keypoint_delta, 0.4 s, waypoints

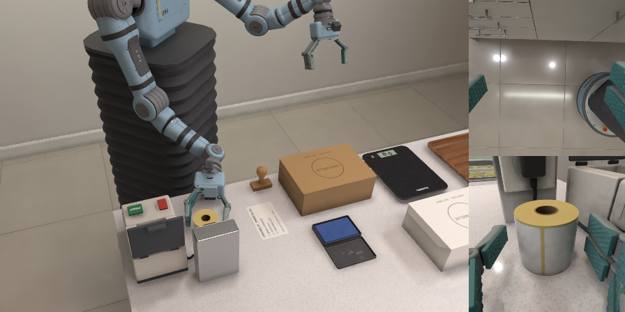R -71 860 820, -3 11 -99, -100 1 3, 85. L 312 696 1359, 13 91 -39, -93 -2 -36, 120. Camera 1780, 0 62 78, 100 0 0

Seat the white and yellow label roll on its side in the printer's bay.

R500499500469502501531502499 L500500500
